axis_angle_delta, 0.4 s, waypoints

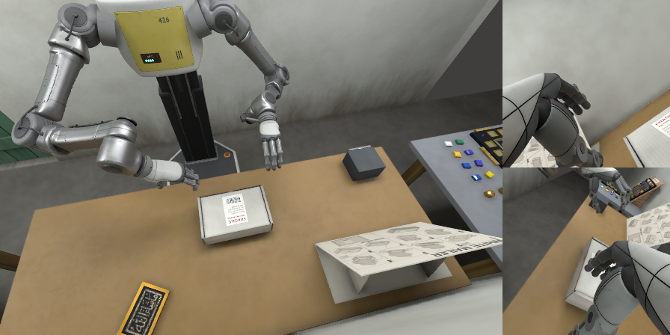R 589 -7 183, -8 -4 -100, 7 100 -5, 95, tips 10 -4 133, 25 107 135, 7 107 135, -11 107 131. L 586 308 199, 70 -5 -71, -70 7 -71, 69, tips 12 -8 134, 25 -94 136, 6 -93 136, -11 -94 131. Base. Camera 1029 154 877, -54 11 -83, 20 98 0

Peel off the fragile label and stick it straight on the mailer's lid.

right position: -0.1 -0.1 0.0; rotation: -0.66 -0.74 -0.10 0.4; gripper: 9.5; thumb: 0.0 0.0 0.0; middle: 0.0 -0.1 0.0; ring: 0.0 0.0 0.0
left position: -0.2 0.0 0.0; rotation: -0.06 -0.05 1.00 0.2; gripper: 6.9; thumb: 0.0 0.0 0.0; index: 0.0 0.0 0.0; middle: 0.0 -0.1 0.0; ring: 0.0 0.0 0.0
base: 0.0 -0.1 0.0
